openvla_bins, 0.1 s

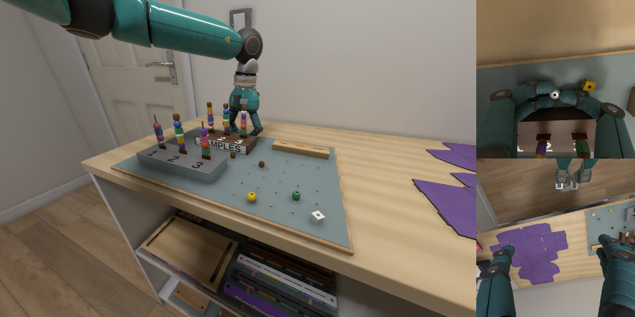R 292 -188 -63, 0 88 48, -83 -27 49, 126, tips 0 -75 146, 12 74 147, -12 74 147. L 11 -61 492, -5 86 51, 83 32 -46, 5, tips 0 13 129, 12 -9 130, -12 -9 131. Base. Head 34 29. Camera 192, 0 -88 -48

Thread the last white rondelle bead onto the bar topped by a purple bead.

128 128 128 128 128 128 255 128 128 128 128 128 128 128 128 128 128 127 127 128 128 128 9 128 128 128 128 128 128 128 128 128 128 128 128 128 128
